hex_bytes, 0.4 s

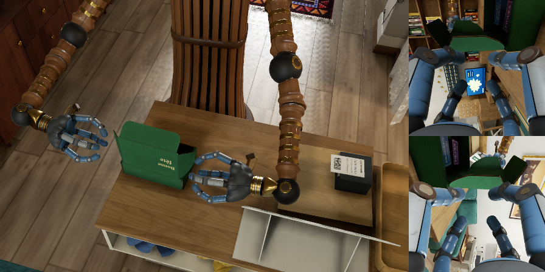R -349 1116 843, 93 17 -32, -11 -70 -70, 61, tips 0 -40 178, 40 0 179, 0 40 179, -40 0 178. L -8 1116 723, -93 18 32, 34 70 62, 60, tips 0 39 179, 40 0 179, 0 -40 179, -40 0 179. Base. Camera 2119, 1 78 62, 100 -1 0

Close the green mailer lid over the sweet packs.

8128078507FC7FC7D9B0880080080080080080080080080080080080081C80B85080880182AB1B800800800800800800800800800800800800800800800
